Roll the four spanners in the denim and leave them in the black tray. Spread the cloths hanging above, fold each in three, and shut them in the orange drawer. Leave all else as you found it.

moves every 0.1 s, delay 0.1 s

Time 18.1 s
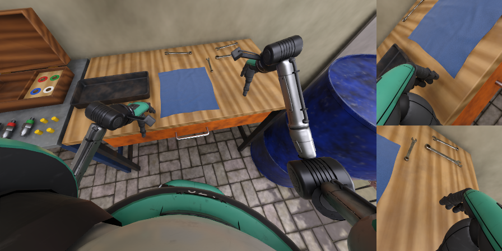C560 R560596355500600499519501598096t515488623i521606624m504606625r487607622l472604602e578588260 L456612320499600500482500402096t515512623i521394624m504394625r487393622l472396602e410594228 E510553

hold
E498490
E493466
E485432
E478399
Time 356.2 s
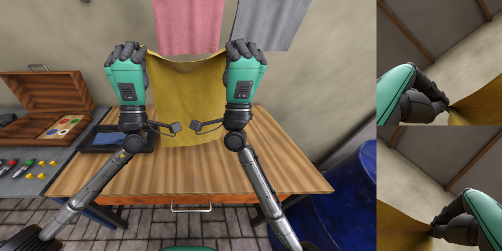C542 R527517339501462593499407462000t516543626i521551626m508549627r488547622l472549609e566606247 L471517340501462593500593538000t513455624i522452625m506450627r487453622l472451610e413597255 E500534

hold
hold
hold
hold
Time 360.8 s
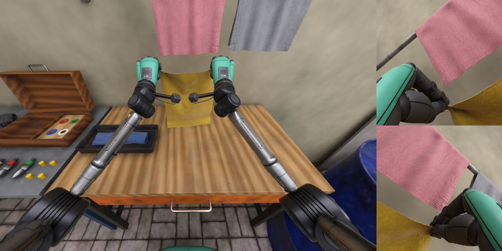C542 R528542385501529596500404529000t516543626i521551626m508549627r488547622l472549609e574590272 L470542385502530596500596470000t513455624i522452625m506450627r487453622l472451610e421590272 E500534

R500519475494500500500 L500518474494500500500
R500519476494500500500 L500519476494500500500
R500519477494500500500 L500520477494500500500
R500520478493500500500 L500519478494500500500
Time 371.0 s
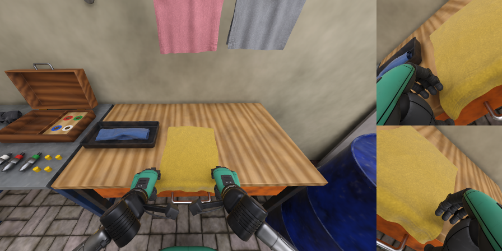C542 R526620302500598518501482598050t515514624i521579625m504579625r487580621l473582609e592599220 L469622303500598521499521402050t515486625i521421625m504421626r487421622l472418609e400595219 E500534

R500499505 L501496504494500500500
R500497509502500500500 L501493507492500500500
R501495513503500500500t500498500i500503500m500503500r500503500l500503500 L500491509491500500500t500502500i500498500m500498500r500497500l500498500
R502492518505500500500t500492500i500508500m500508500r500508500l500505500 L499487514492500500500t500508500i500492500m500492500r500492500l500492500
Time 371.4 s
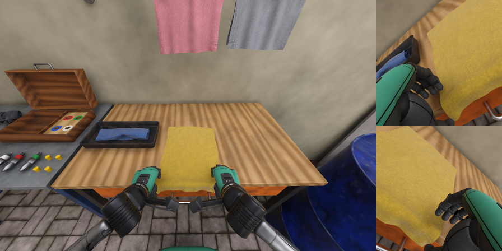C542 R526620304500598520501480598050t515514624i521579625m504579625r487580621l473582609e592599221 L470621304500599514499514401050t515486625i521420625m504421626r487421622l472418609e402597223 E500534

R503489522506500500500l501504500 L498484519495500500500
R505486525507500500500 L496482525r500495500
R507483528508500500500l500501500 L493482528499500500500
R507482529509500500500l500502500 L491483529499500500500
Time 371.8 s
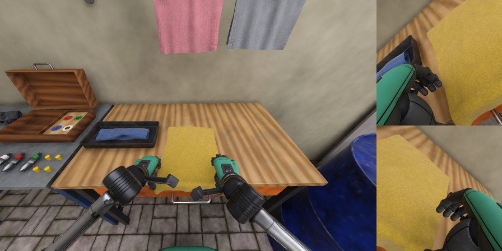C542 R528615313500596527501473596065t515507624i521587625m504587625r487587621l473587609e592600226 L469615312500600506499506400065t515493625i521413625m504413626r487413622l472410609e407600233 E500534

R507484528509500500500l499502500 L490484527
R507485527509500500500l500502500 L488486525499500500500
R508485527510500500500 L485487524
R508485526510500500500 L482488523
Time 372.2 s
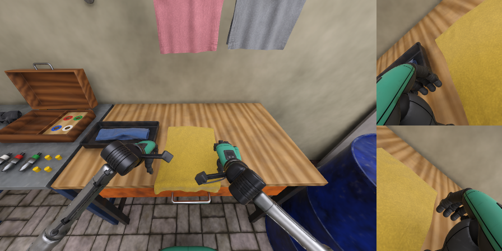C542 R531608325501592539501461592066t515506624i521587625m504587625r487587621l472589609e593599231 L465609323500600504499504400066t515493625i521413625m504413626r487412622l472411609e409599243 E500534

R508486527510501500500e499500507 L480488521500500500500
R507488525509500500500e498500506 L479490519
R507489522508500500500 L480492517
R506491518507500500500 L483494514500500500500
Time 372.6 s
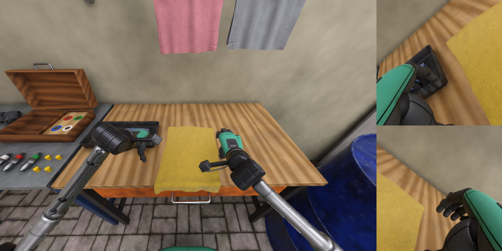C542 R534603337501586551501449586066t515506624i521587625m504587625r487587621l473588609e593599235 L457604332500600504499504400066t515493625i521413625m504413626r487412622l472411609e408597248 E500534

R505494513505500501500 L487495510
R503497507 L492497505
R501498502501500500500
R500499500
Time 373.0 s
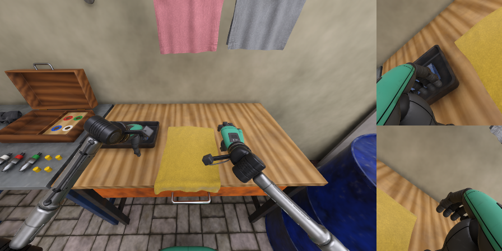C542 R536600343500582557501443582066t515506624i521587625m504587625r487587621l473588609e594598236 L451602336500600503499503400066t515493625i521413625m504413626r487412622l472411609e406595250 E500534

L500500500
hold
R499498502501500501500
R499494506504500502500
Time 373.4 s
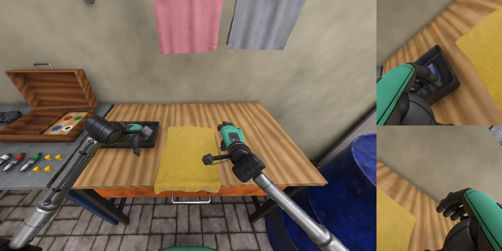C542 R536600343501582558501442582066t515506624i521587625m504587625r487587621l473588609e593598237 L451602337500600503499503400066t515493625i521413625m504413626r487412622l472411609e406595250 E500534

R498487512509501504500e498501505
R496479519513500506500e497501508
R494472524517499507500e496500511
R490465526520497508500e495499513
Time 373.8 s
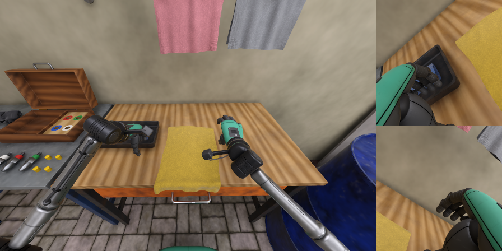C542 R535593349496573568505432573066t515506624i521587625m504587625r487587621l473588610e593598238 L451602337500600503499503400066t515493625i521413625m504413626r487412622l472411609e406595250 E500534

R486461526523494509500e494499515
R480458524524489509500e494499517
R474458521523485508500e493499519
R467462517521480505500e492498521
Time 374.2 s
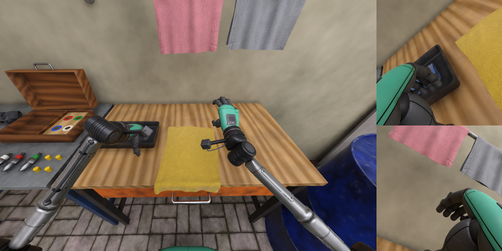C542 R528575360480546586507413548066t515506624i521587625m504587625r487587621l473588609e590598245 L451602337500600503499503400066t515493625i521413625m504413626r487412622l472411609e406595250 E500534

R461469512518476502500e491496523
R456481508512473498500e490494524
R454495506505471494500e489493525
R456511506497472489500e489492526
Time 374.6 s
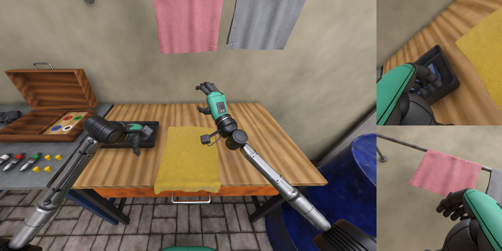C542 R510564365450528582494404529066t515506624i521587625m504587625r487587621l473588609e587596255 L451602337500600504499504400066t515493625i521413625m504413626r487412622l472411609e406595250 E500534

R463527508489475484500e489490526
R474539511481480480500e489488526
R487548514475487478500e490487526
R502553518471496477500e490485525
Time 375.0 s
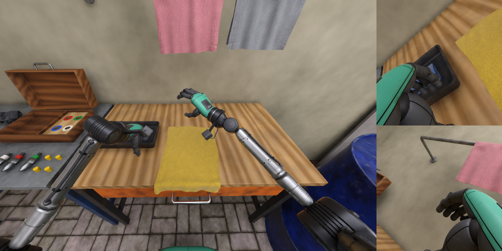C542 R496578368437555554462417540066t515506624i521587625m504587625r487587621l473588610e582592266 L451602337500600504499504400066t515493625i521413625m504413626r487412622l472411609e406595250 E500534

R516551521469504477500e490484523
R527544522469512478500e490483522
R535537520471518480500e490484520
R539528519475523482500
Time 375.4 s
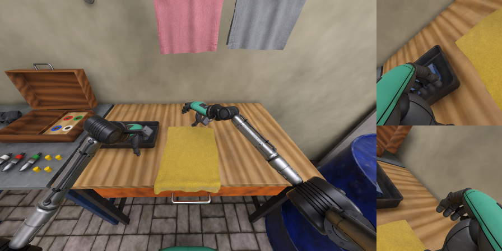C542 R504600376463589525447457573066t515506624i521587625m504587625r487587621l473588610e578586276 L451602337500600504499504400066t515493625i521413625m504413626r487412622l472411609e406595250 E500534

R540520516479526484500
R539512514483527486500
R536506511487526488500
R532501508491523490500
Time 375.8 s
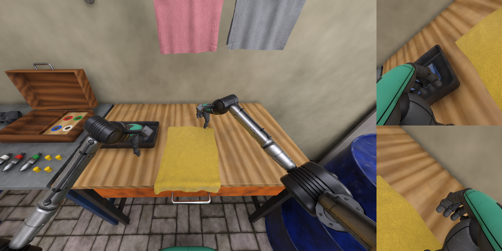C542 R522609382488599506473491596066t515506624i521587625m504587625r487587621l473588610e575579283 L451602337500600503499503400066t515493625i521413625m504413626r487412622l472411609e406595250 E500534

R526499506494519492500
R519497504497514494500
R512498502498510496500
hold
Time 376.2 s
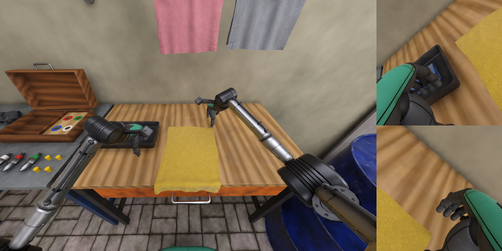C542 R533608384499600499498501600066t515506624i521587625m504587625r487587621l473588610e573576286 L451602337500600503499503400066t515493625i521413625m504413626r487412622l472411609e406595250 E500534

R501500500
hold
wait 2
Rt500503500i500497500m500497500r500497500l499500500 L505500505t500498500i500503500m500503500r500502500l500501500
R500501500t500506500m500499500l499499500 L511500512499500500500t500497500m500501500r500503500l500502500
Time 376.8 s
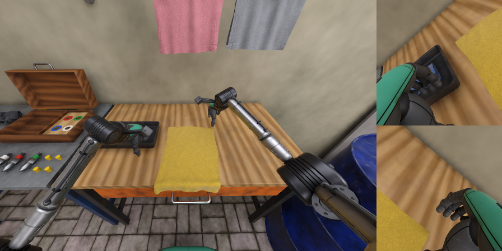C542 R533608384500600498501502600066t515506624i521587625m504587625r487587621l473588610e572575286 L451602337500600503499503400066t515493625i521413625m504413626r487412622l472411609e406595250 E500534

R500503500t500503500m500498500r500498500l500501500 L516500519t500490499i500506500m500503499
R500504500l501498500 L520501523t500499500i500501500m500501500
R500504500l500502499 L522502527499500500500
R500504500l499502499 L522503530
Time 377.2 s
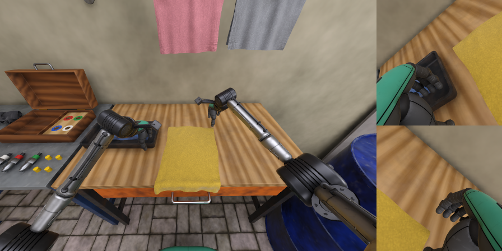C542 R533609384500600498501502600060t515510624i521584625m504585625r488585621l473585610e572575286 L457602344500600502499502400056t515487624i521417625m504416625r487415622l473416611e412595258 E500534

R501505500 L521504532
R501506499 L520505532500500500500
R500506499 L518506531499500500500
R500506500 L516507531
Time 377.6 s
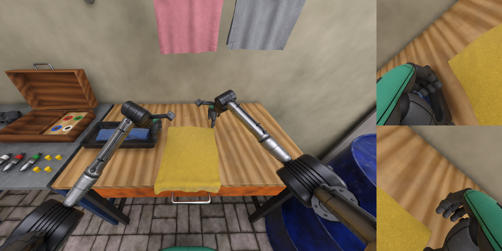C542 R534612384500600498501502600060t515510624i521584625m504585625r488585621l473583611e572576286 L466604356500600500499500400060t515491625i521416625m504416626r487415622l473416611e421593269 E500534

R500507500 L514509532500500500500
R500507500 L513511532500500500500
R500508500 L512515532
R500508500 L511518531500500500500e512484519
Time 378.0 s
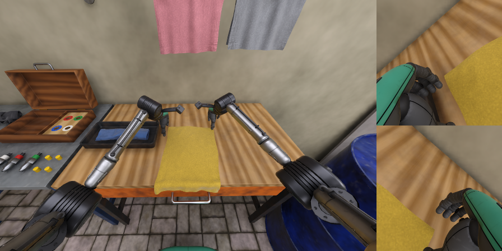C542 R534615384500600498501502600060t515510624i521584625m504585625r488585621l473583611e572577285 L473608370500600498499498400060t515491625i521416625m504416626r487415622l473416611e430589278 E500534

R500509499 L508519529e507482518
R499508499 L505517527e510484516
R499506500 L504515522
R500504500 L503512516
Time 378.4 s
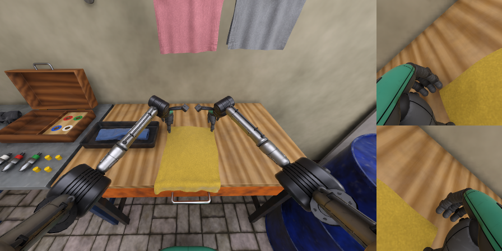C542 R534618384500600498501502600060t515510624i521584625m504585625r488585621l473583611e571578284 L476615382499600498499498400060t515491625i521416625m504416626r487415622l473416611e435581285 E500534

L501507508
hold
L499500500500500500500
hold
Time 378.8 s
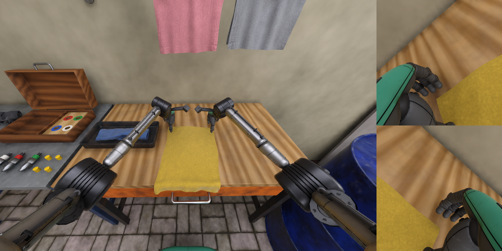C542 R534619384500600498501502600060t515510624i521584625m504585625r488585621l473583611e571578284 L478618386500600498499498400060t515491625i521416625m504416626r487415622l473416611e439579287 E500534

hold
R500501500t500503500i500497500m500497500r500497500l499505498 L500501500t500498500i500503500m500503500r500503500l499496499
R500503500t500504500i500498500m500499500r500496500l499500498 L499503501i500502500m500501500r500504500l499501499
R499506499t500512500i500494500m500497500 L499505502t501487499i500507500m500504499l499501499
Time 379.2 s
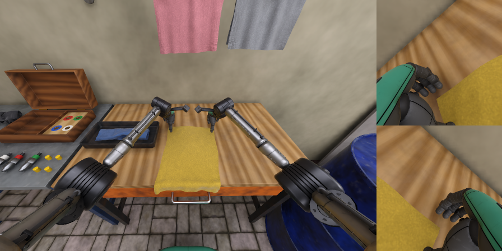C542 R534620384500600498501502600057t515511624i521582625m504583625r488583621l473584611e571578284 L477619386500600498499498400058t515490625i521418625m504417626r487417622l473415610e439579287 E500534

R500507500500500499500t500501500i500499500m500499500l499501499 L498507503t500497500i500502500m500502500l500498499
R500508500t500507500i500495500m500496500l500500499 L498508504t500492499i500505500m500504499l499498498
R500507500t500496500i500501500m500498500l500499500 L498507504t499504500i500498500m500501500
R500506499 L498505503l499500499
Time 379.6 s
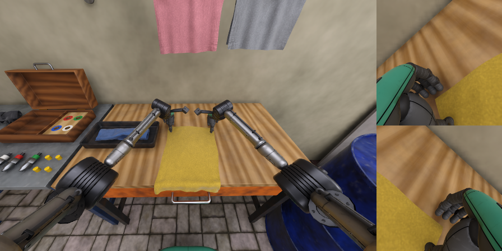C542 R534623384501600498501502600046t515518624i521578625m504581625r488581621l472583609e571579284 L477622388500600498499498400046t515482624i521422625m504421625r487419622l473418611e439579287 E500534

R500504500 L499504501l500499499
R500502500 Lt500502500
hold
hold
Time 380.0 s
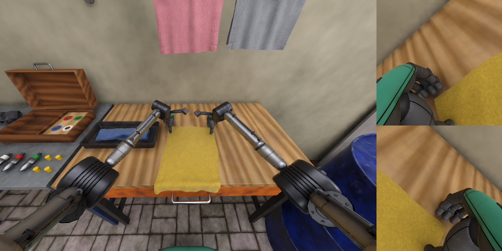C542 R534624384501600498501502600051t515514624i521580625m504580625r488581621l472583609e570579284 L476623388500600498499498400052t515486624i521420625m504420625r487419622l473417609e440579288 E500534

R500500499499501500500
R500501499 L500501500
R500502500500500500500 L500502500
R500503500 L500503500
R500503500 L500502500
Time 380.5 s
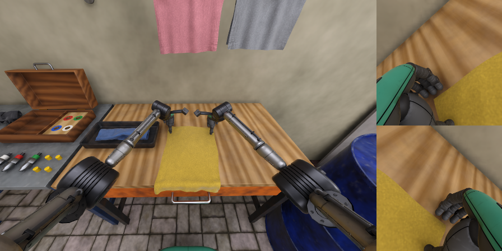C542 R534625384501600498502502600051t515514624i521580625m504580625r488581621l472583609e570579284 L476624389500600498499498400052t515487624i521420625m504420625r487419622l473417609e440579288 E500534

R500503500 L500503500
L500504500m499499500
R500503499m500501500
Li501500500
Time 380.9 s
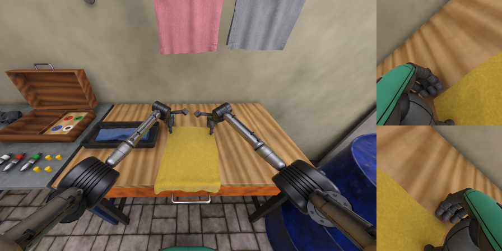C541 R534625384500600498501502600051t515514624i521580625m504580625r488581621l472583609e570580284 L476624389500600499499499400052t515487624i521420625m504420625r487419622l473417609e440579288 E500534

R500504500
Lm500498501
Li501500501
Rt500499501
Ri500500501
hold
L500504500499500500500i500499500
Ri500501500 L500504499501500500500m501499500
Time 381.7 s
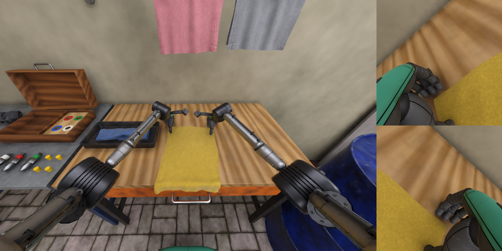C541 R534625384500600498501502600052t515513625i521580626m504581625r488581621l472583609e570580284 L476624389500600499499499400052t515487624i521420626m504420625r487419622l473417609e440579288 E500534

L500504499502500500500
hold
R501503500 L499504500
Rt500499499 Lm499501500
